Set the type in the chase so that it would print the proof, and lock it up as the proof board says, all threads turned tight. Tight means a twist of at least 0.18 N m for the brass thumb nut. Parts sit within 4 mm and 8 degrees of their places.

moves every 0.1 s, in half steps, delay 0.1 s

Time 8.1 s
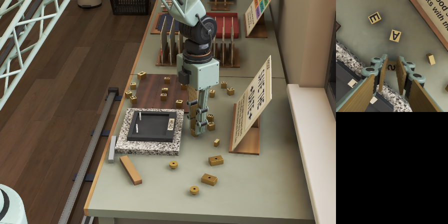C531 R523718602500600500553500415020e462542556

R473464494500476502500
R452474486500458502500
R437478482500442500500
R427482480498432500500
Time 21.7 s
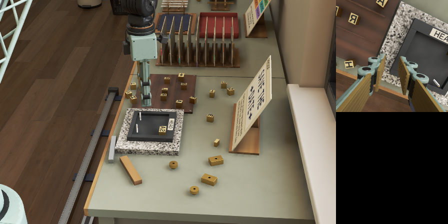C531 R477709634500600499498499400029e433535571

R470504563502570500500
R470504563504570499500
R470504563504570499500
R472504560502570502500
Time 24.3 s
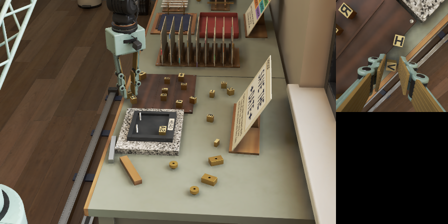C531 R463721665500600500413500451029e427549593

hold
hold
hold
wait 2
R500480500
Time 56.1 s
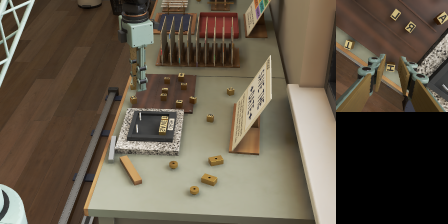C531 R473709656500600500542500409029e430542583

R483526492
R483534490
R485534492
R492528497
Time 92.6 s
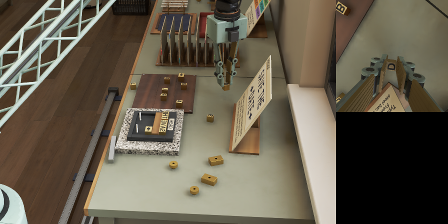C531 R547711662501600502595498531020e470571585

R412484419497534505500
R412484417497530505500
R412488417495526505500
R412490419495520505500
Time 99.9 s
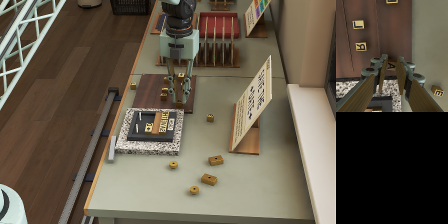C531 R510718646500600500596500473020e453553581

R497460496
R487442480500498500500
R475442461500496500500
R457452435500492500500
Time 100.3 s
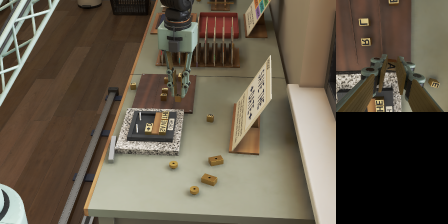C531 R507707642501600501597499474020e448545574

R444472413498488502500
R436490402498486502500
R436498402496486503500
R439504405494486503500
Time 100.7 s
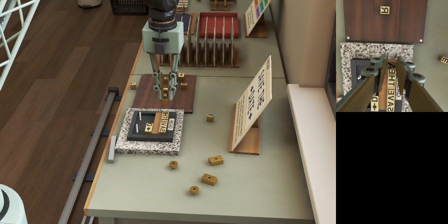C531 R494704623502600502599499484020e439532561

R444508413494488503500
R457508433497492505500
R472508457497494505500
R487506482
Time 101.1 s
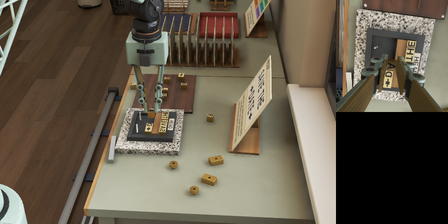C531 R484705607500600501600500491020e435527554

hold
hold
hold
hold
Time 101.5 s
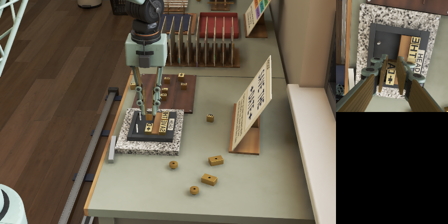C531 R484706607500600500600500491020e436527555

R500512498
R500526498
R500530500
R500524500
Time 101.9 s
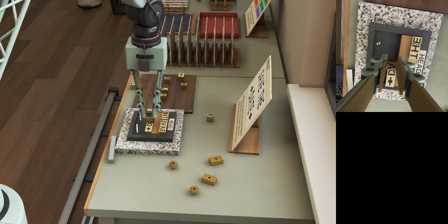C531 R484710607500600500600500491020e438529557

R502518500500500498500
R502512498
R503506495
R505502493
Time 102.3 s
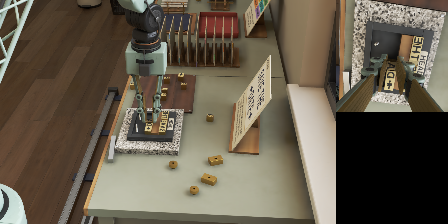C531 R485713607500600500600500491020e439531558

hold
R502500498
hold
hold
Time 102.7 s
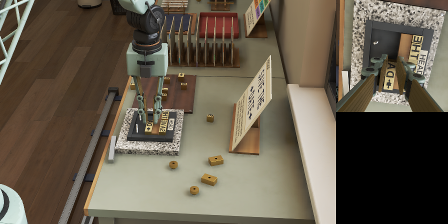C531 R485713606500600500600500491020e440531558

R500500500
hold
R500500500500500500500
hold
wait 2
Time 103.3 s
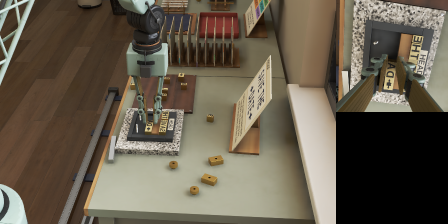C531 R485713606500600500600500491020e440531558

hold
hold
R502500500500500500510
R502500500500500500509
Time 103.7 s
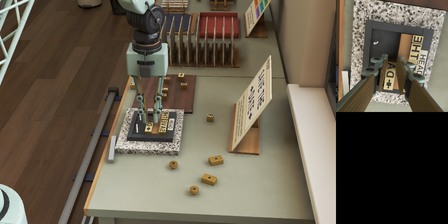C531 R485713606500600500600500491020e440531558

hold
R500500500
hold
hold
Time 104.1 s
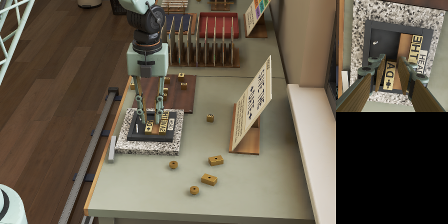C531 R485713606500600500600500491029e440531558

R500496500
R500482500
R498466502500504500500
R496468513500516500500
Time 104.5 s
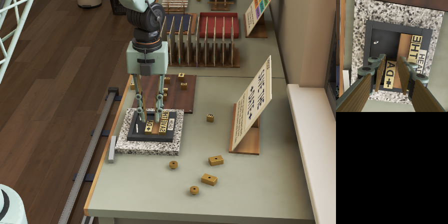C531 R485708607500600500599500488029e438529556

R494482527500532500500
R490496546498550500500
R486502558500564500500
R484506563500570500500
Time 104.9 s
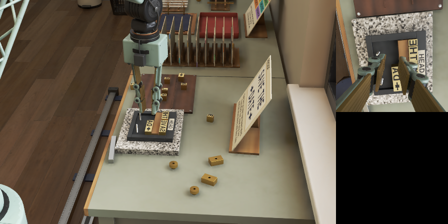C531 R483707615501600500590499456029e435530560

R484504561502572502500
R484502563502572500500
R484504563502572500500
R483506565502574500500
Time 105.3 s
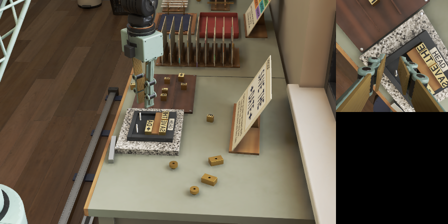C531 R479708629501600499554499416029e433533568

R485504565502574502500
R482504563502572502500
R485504565504572499500
R485504565504574499500
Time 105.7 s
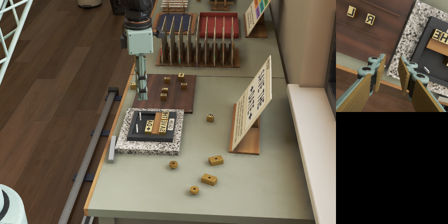C531 R476709643500600499501499400029e432538576

R484504563504574499500
R484506563502574500500
R483502565502574500500
R485504565502574500500
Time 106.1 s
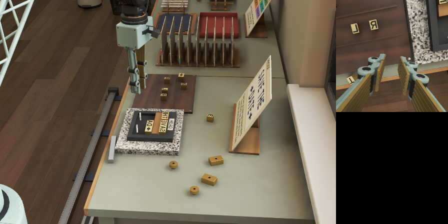C531 R472709657500600499447499415029e430543584

R484504563504572499500
R482504563504572499500
R484506563502572500500
R486504558502566500500
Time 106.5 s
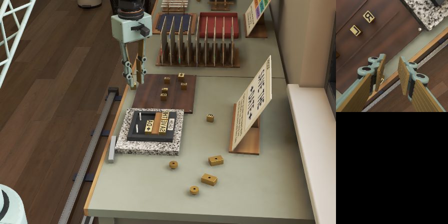C531 R468710670500600499410500456029e428548592

R488502544504550499500
R494502527504532499500
R498500512504516499500
hold
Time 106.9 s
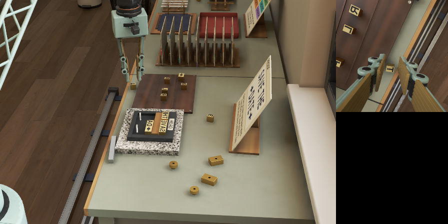C531 R467711677500600499402500482029e427551596

hold
hold
R498518512
R495536525500498500500
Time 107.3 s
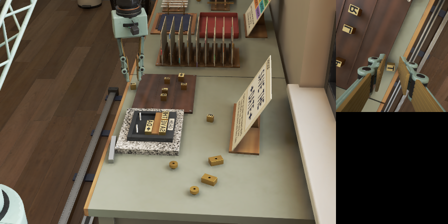C531 R467712678500600500402501482029e427552596

R495546523
R497536510
R501520504
R502510502
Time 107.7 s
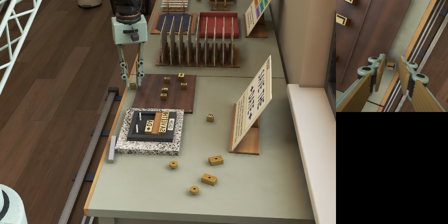C531 R466720682500600500402500481029e428557601

hold
hold
hold
R500500500500500500483
hold
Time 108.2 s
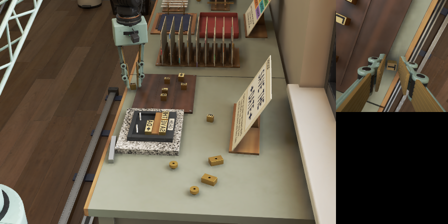C531 R466720681501600500402501481029e428557601

hold
hold
hold
hold
hold
R500500500500500500490
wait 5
R500480498
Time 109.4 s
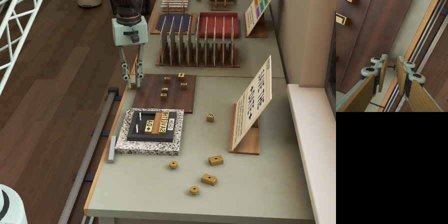C531 R466720681501600500402501481020e428557601

R499462496500496500500
R502458486500484500500
R508472473498468502500
R514482454498448502500
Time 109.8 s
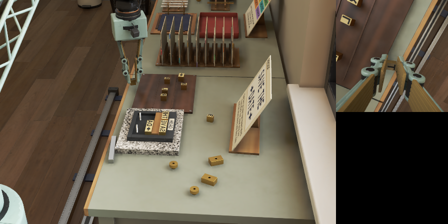C531 R467713678501600500405501469020e427552596

R516490441500432500500
R516494437500426500500
R516492437498426500500
R516494437496426501500
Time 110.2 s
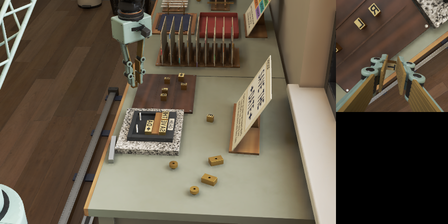C531 R470711667500600502429501429020e429546588

R516494437496428499500
R518494437496428499500
R516494439498426500500
R516494437498426500500
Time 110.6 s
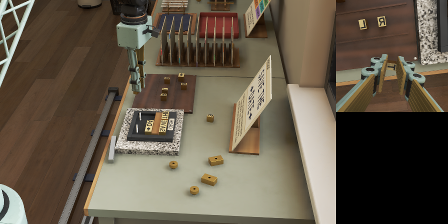C531 R474710652500600501484501401020e431540580

R516494437498428500500
R516492437496428499500
R518494439496426499500
R516494439498426500500
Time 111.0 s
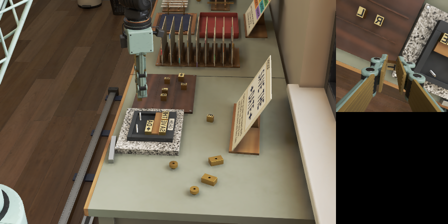C531 R478708638500600501539501408020e433536572

R516492437498428500500
R516494437498428500500
R518494437496426499500
R518494439496426499500
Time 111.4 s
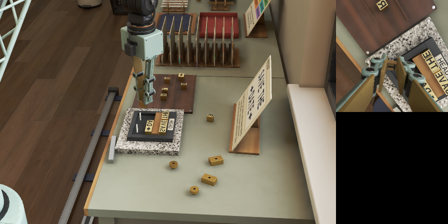C531 R481707626500600501578501437020e434532564

R514494440498428498500
R513494446498438500500
R511494460498454500500
R507498477496472501500
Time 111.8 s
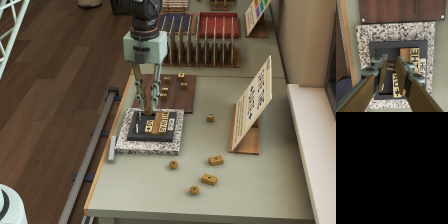C531 R484706613500600501599500485020e436529557

R503500490496488499500
R500500498498496498500
hold
hold
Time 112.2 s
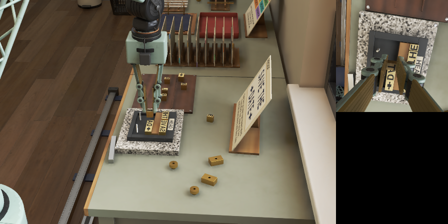C531 R484706612500600500600500491020e436528557

R500512500
R502526500
R502532500
R500526500
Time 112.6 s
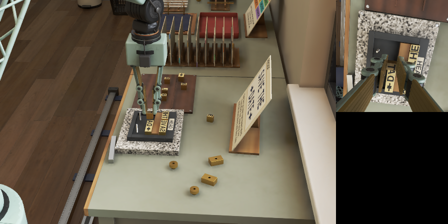C531 R485709612500600499600500491020e438531560

R500516500
R502510498
R503506495
R505504493
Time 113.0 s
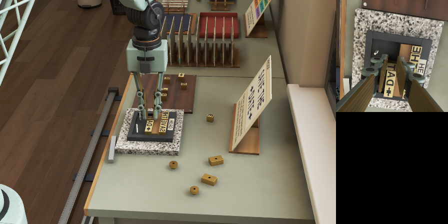C531 R485713611500600500600500491020e439532561

hold
hold
R500500500500500500500
hold
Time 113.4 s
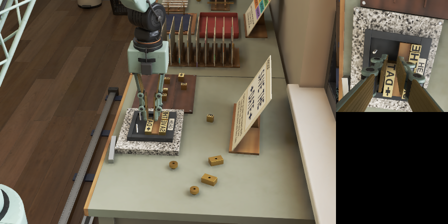C531 R485713611500600500600500491020e440532560

hold
hold
R500500500500500500510
R500500500500500500509
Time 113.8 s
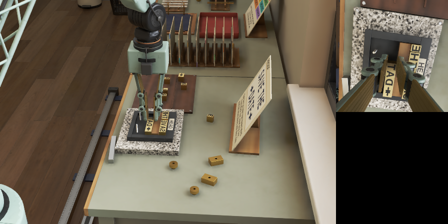C531 R485713611500600501600500491021e440532560

hold
hold
hold
hold
R502480500
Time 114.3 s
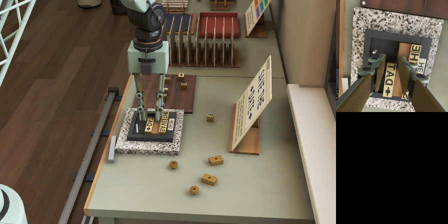C531 R485713611500600500600500491029e440532560

R508462501
R529466508498504498500
R559488520498510500500
R591504530498516502500
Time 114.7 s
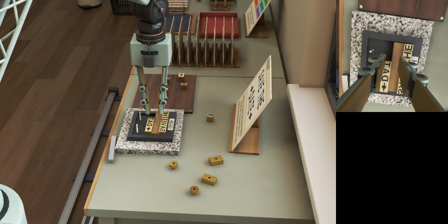C531 R492707613500600500599500488029e440531559

R614508537500520500500
R623512544502522498500
R625510542502522498500
R623510542501522496500
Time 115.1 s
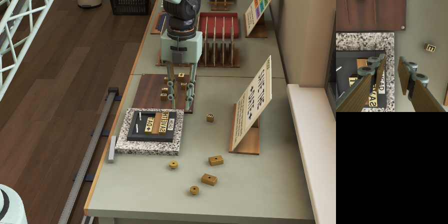C531 R520709623498600499595502470029e456543564

R614510539501520496500
R587508531501516496500
R559506518503510495500
R528504510503504494500
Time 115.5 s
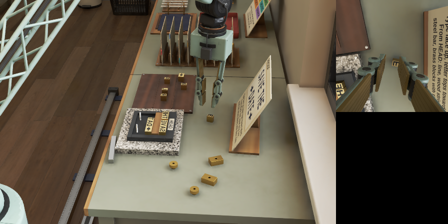C531 R537711628498600499592502461029e467554568

hold
R500500502
R500498500
R500500498
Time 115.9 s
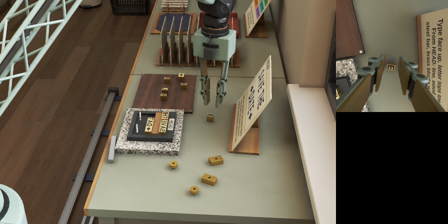C531 R538711628500600500592500461029e467554568

R494508489
R489518475
R485526464500502500500
R485528462
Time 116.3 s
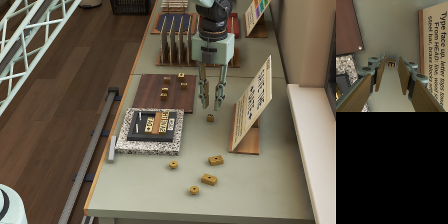C531 R535714624500600500592500460029e467553566

R491530475
R496526488
R500518498
R500508500
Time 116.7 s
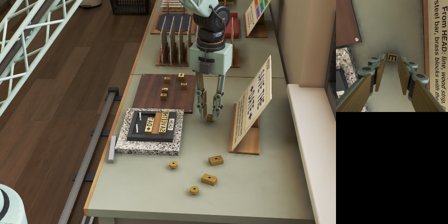C531 R534720620500600500592500460029e468553566

hold
hold
R500500500500500500483
R500500500
hold
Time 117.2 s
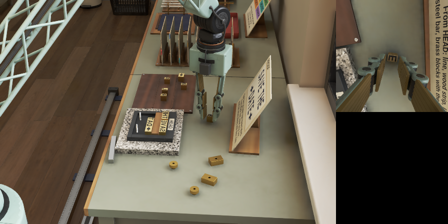C531 R534720620500600500592500460025e468554566

hold
hold
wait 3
R500478500
R496458499500504500500
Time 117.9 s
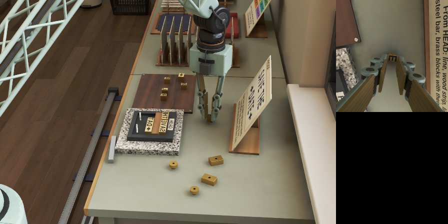C531 R534719620500600500592500460020e468553566

R485454492500522500500
R476470485500544500500
R465480477500562500500
R458484471500572502500
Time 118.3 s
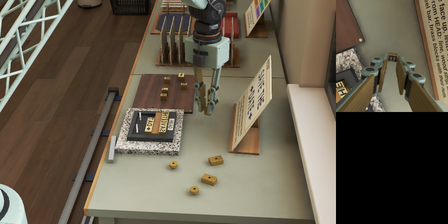C531 R529711617501600500576500434020e462546562

R454486472500576502500
R454486472498578502500
R454488474498578502500
R455488478499578504500
